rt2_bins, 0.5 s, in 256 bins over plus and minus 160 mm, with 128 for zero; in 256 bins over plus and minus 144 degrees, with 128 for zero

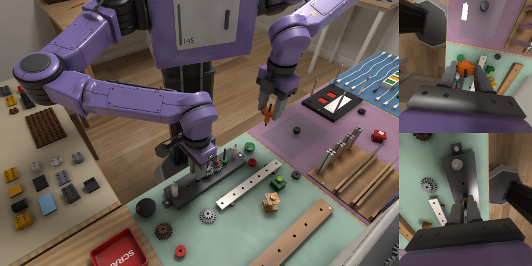R 452 -137 863, 0 0 -100, -94 -33 0, 15. L 387 97 965, 0 0 -100, 95 33 0, 42. Base. Camera 829 -254 1404, -67 22 -71, 31 95 0

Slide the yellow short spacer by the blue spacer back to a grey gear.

0 124 140 161 128 128 128 254 128 128 128 128 128 128 167 128 128 128
